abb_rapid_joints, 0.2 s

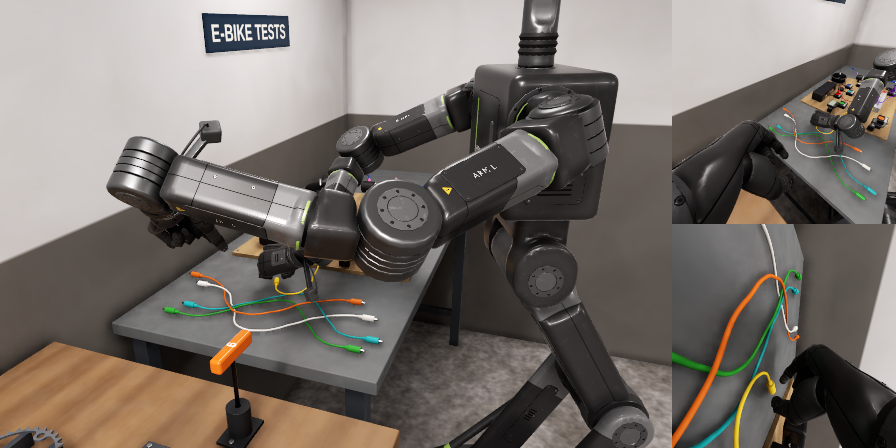R joints 67 15 -110 79 18 -93 64, 517 -176 848, 7 -76 -64, 100 8 1, 10, tips 15 29 124, 15 65 125, 7 43 74, -10 40 66, -21 39 60. L joints 71 37 -46 53 106 -93 -23, 542 232 1114, -44 -37 -82, -65 76 0, 11, tips 15 -29 125, 15 -66 126, 6 -44 74, -10 -40 66, -21 -39 60. Torso joints 389. Base. Camera 321 979 1421, 4 -94 -35, -100 -3 -2
T_ROB_R: MoveAbsJ [66.8,15.2,-110.5,78.7,18.0,-93.0,63.7], vmax, fine, tool0;
T_ROB_R: g_MoveTo 10.3;
T_ROB_R: Set_thumb [14.8,28.8,124.3];
T_ROB_R: Set_index [15.2,64.9,125.1];
T_ROB_R: Set_middle [6.6,43.2,74.2];
T_ROB_R: Set_ring [-9.7,40.0,66.1];
T_ROB_R: Set_little [-21.4,39.0,59.9];
T_ROB_L: MoveAbsJ [71.3,36.6,-45.8,53.4,105.8,-93.1,-23.2], vmax, fine, tool0;
T_ROB_L: g_MoveTo 11.4;
T_ROB_L: Set_thumb [15.2,-28.7,124.5];
T_ROB_L: Set_index [15.4,-66.4,125.7];
T_ROB_L: Set_middle [6.5,-43.6,74.1];
T_ROB_L: Set_ring [-10.0,-40.3,66.0];
T_ROB_L: Set_little [-21.1,-38.8,59.6];
Set_torso [389.4];
Set_base [0.0,0.0,0.0];

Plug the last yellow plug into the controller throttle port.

T_ROB_R: MoveAbsJ [64.3,11.2,-112.8,72.4,15.6,-94.1,63.4], vmax, fine, tool0;
T_ROB_R: Set_index [15.1,64.8,125.1];
T_ROB_R: Set_middle [6.5,43.3,74.4];
T_ROB_R: Set_ring [-9.8,40.0,65.9];
T_ROB_R: Set_little [-21.2,39.0,59.9];
T_ROB_L: MoveAbsJ [71.3,36.6,-45.8,53.6,105.8,-93.0,-23.0], vmax, fine, tool0;
T_ROB_L: g_MoveTo 11.2;
T_ROB_L: Set_thumb [15.4,-28.8,124.5];
T_ROB_L: Set_index [15.2,-66.3,125.7];
T_ROB_L: Set_middle [6.4,-43.6,74.2];
T_ROB_L: Set_ring [-10.1,-40.2,65.8];
T_ROB_L: Set_little [-20.7,-39.1,59.4];
Set_base [0.0,0.1,0.0];
